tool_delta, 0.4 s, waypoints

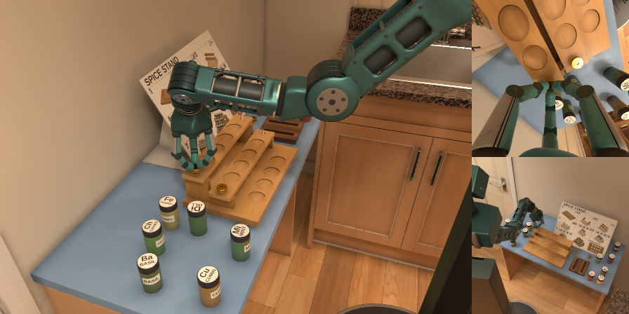R -110 547 766, 0 100 0, 14 0 -99, 9, tips 0 -12 152, 11 6 151, -13 7 153. Base. Camera 680, -2 57 82, 100 3 0

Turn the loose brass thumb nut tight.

R499500498500501537503t500500500i503502502m499500500 B500500500
